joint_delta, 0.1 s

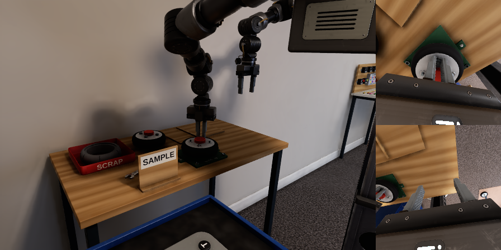R joints 95 44 -116 118 -68 -7 -3, 440 -300 1066, 0 0 -100, -26 -96 0, 70. L joints 71 -4 -110 67 -65 -11 92, 484 3 914, 0 -1 -100, -94 -35 0, 13. Torso joints 946. Base. Camera -46 770 1255, 59 -75 -30, -79 -62 1

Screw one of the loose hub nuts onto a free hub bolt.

R500500500500500500500500 L522489450514531527356515 B500500500
